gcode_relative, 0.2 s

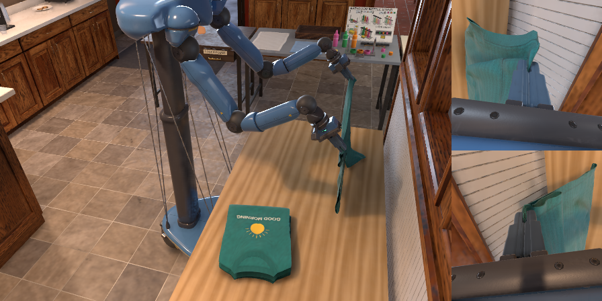R 732 -296 1186, 67 -1 -74, -74 0 -67, 4. L 739 340 1186, 67 -1 -74, 74 -1 67, 4. Base. Camera 686 -1541 2034, -27 77 -58, 95 30 -4

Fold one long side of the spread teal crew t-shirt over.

T1 G91 G1 X-22.2 Y-0.1 Z-22.2 A0.4 B3.6 C-0.4 S1.2
T2 G91 G1 X-22.3 Y0.6 Z-22.3 A0.1 B3.7 C-0.1 S1.6
